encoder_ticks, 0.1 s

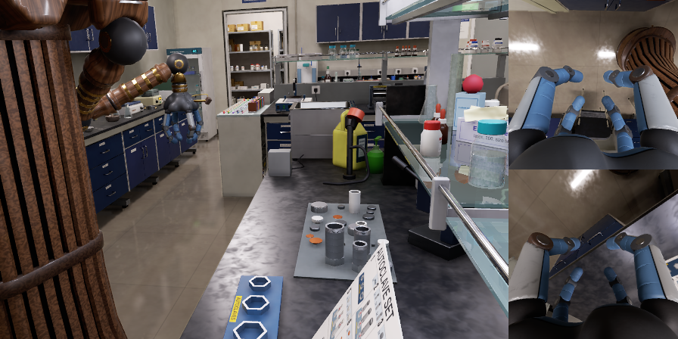R joints 91 76 -99 119 73 -89 4, 492 -505 223, 0 0 -100, 90 43 0, 73, tips 0 -46 179, 46 0 179, 0 47 179, -46 0 179. L joints -8 -57 96 132 67 -115 108, -56 636 284, 0 0 -100, 90 -43 0, 59, tips 0 40 179, 39 0 178, 0 -39 178, -39 0 178. Torso joints 515. Base. Camera 973 -653 606, -47 84 -27, 88 48 -4
3082,2911,916,3402,2881,1037,2094,73,0,-46,179,46,0,179,0,47,179,-46,0,179,1957,1397,3137,3553,2816,736,3273,59,0,40,179,39,0,178,0,-39,178,-39,0,178,515,0,0,2048

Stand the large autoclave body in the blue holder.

3080,2911,916,3405,2880,1036,2098,73,0,-46,179,47,0,179,0,46,179,-46,0,179,1954,1397,3137,3549,2815,737,3273,59,0,40,178,40,0,179,0,-40,179,-40,0,179,515,1,8,2054
